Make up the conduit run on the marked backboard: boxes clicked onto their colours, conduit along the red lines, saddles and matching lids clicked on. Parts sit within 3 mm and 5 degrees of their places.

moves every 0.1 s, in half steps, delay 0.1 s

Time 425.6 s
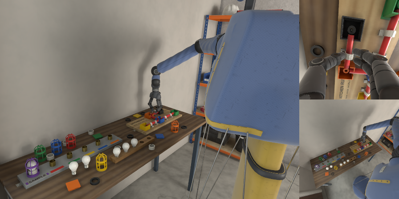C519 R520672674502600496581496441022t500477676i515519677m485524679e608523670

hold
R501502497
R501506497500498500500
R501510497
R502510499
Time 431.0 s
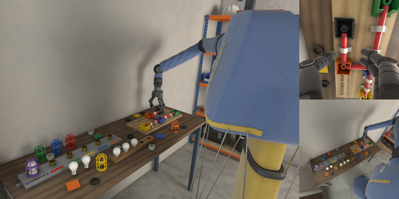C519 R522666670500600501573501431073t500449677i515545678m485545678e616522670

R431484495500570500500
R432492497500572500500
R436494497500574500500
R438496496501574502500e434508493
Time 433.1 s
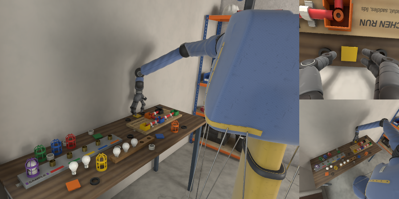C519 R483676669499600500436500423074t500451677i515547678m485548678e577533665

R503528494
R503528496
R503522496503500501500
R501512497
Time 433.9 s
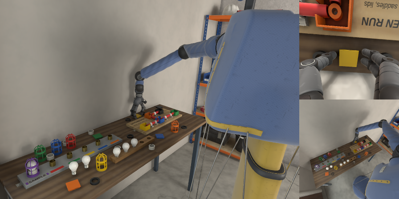C519 R483684669499600500437500423074t500451677i515546678m485548678e575536664

Rt500504499i500496500m500496500
R503498498t500512499i500488500m500488500
R503496498t500512500
Rt500511500i500489500m500488500
Rt500503500i500498500m500498500
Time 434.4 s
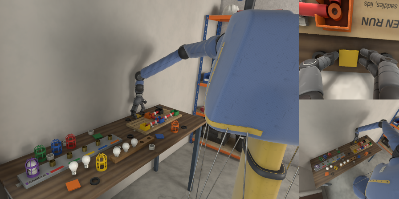C519 R483684669499600500437500423057t500460676i515539678m485539678e575536664

Rt500505498i500497499m500498499
Rt500508498i500495499m500496499
Rt500507498
Rt500508499i500492499m500493499
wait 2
R502486499
R501474497500498500500
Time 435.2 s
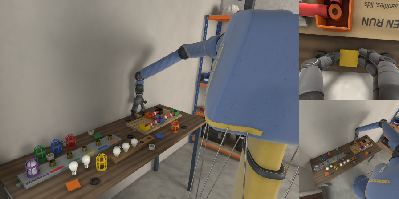C519 R483684669499600501437500423053t500462676i515538678m485537678e575536664

R502458495500492500500
R504444491500484500500
R510432476499472503500e522468511
R516428459499462503500e532464512
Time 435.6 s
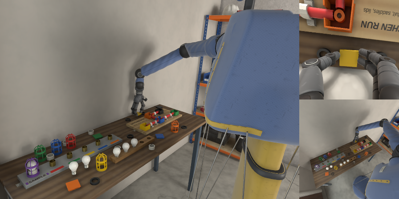C519 R483676668499600501441500419053t500462677i515537678m485537678e578533665

R521434435498450505500e536468512
R526446416498438505500e540478510
R531462404496430505500e532484507
R534474401496426505500
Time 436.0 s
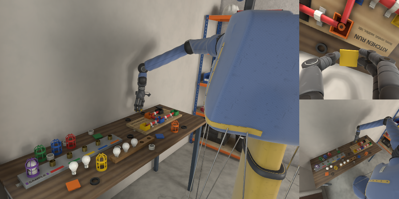C519 R487663656495600500473498404053t500462677i515537678m485537678e587526668

R533486399495426503500
R533492399493426504500
R533498396492426502500
R535500395492428502500
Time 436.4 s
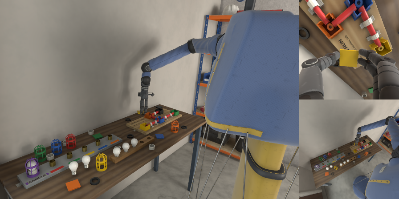C519 R494660635493600493526495404053t500462677i515537678m485537678e592524669

R532502397494436501500e482504496
R529506405494446501500e479504496
R524508420496460500500e477502497
R522512437496472500500
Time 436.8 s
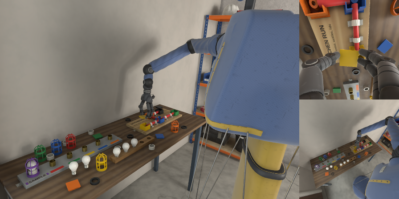C519 R500661615496599487567493426053t500462677i515537678m485537678e589525668

R513516458497484499500
R508522477497492499500
R504524491
R503518498
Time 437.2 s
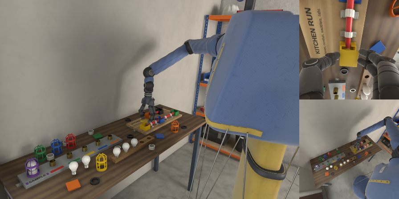C519 R503665605499599485577491437053t500462677i515537678m485537678e585527667

R502508499
hold
hold
R501496497
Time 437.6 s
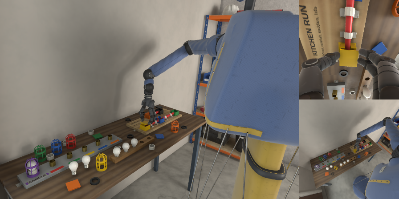C519 R503668605499599484577491437053t500462677i515537678m485537678e585528667

hold
hold
R501498497
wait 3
R499502498500498500500
R499506498500496500500
R499508498
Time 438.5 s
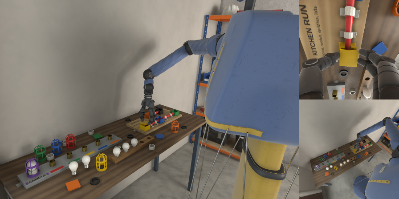C519 R503668605499599484577491437053t500462677i515537678m485537678e584528667

R502506499
R505502502503500501500
R506500503504500500500
R503498501509498495500
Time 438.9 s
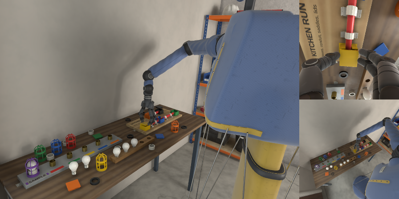C519 R503670606499599485578491438053t500462677i515537678m485537678e583529667

R498498497513498490500
R494498497511500491500
R493498499
R500500500506500503500
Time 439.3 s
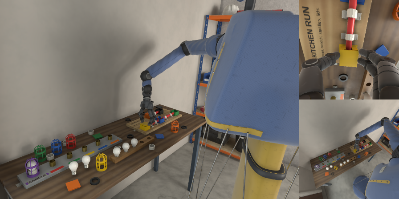C519 R502671606504600491578492438053t500462677i515537678m485537678e577529665

R503502498509500511500
R503504498509500511500
R503504496506500506500
hold
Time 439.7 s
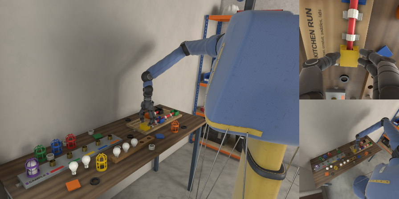C519 R503671606499600496578498438053t500463677i515538678m485538678e578530665

R501502497501500502500
hold
hold
Rt500506498i500494499m500495499
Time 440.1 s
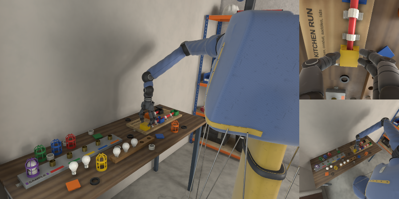C519 R503672606498600497578500438053t500463677i515538678m485538678e578530665

Rt500502500i500498500m500498500
Rt500499500i500501500m500501500
R501498497t500498500i500502500m500502500
R501488497t500497500i500503500m500503500
R503476494t500496500i500504500m500504500
R512472484499500498500t500495500i500504500m500504500
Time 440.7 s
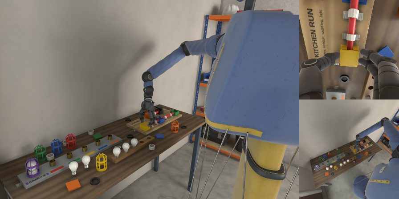C519 R502671606498600497578500438058t500460676i515541678m485540678e578530665

R523478471498500497500i500502500
R529488461497500495500m500501500e498496501
R528496459e496498500
R521502468498500497500
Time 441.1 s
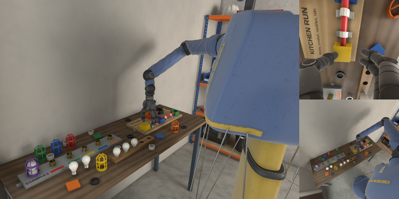C519 R507667600500600495578497438065t500456676i515543678m485543678e579529666

R515506478
R508508489
R504512495
R503518498
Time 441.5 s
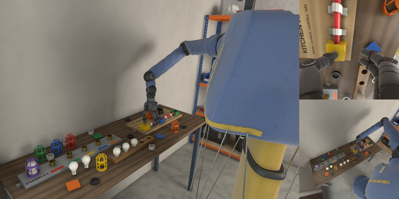C519 R509669597501600495578496438065t500456676i515543678m485543678e577529665

R503526498t500499501
R503530498
R503534498t500498502
R503534498t500497502
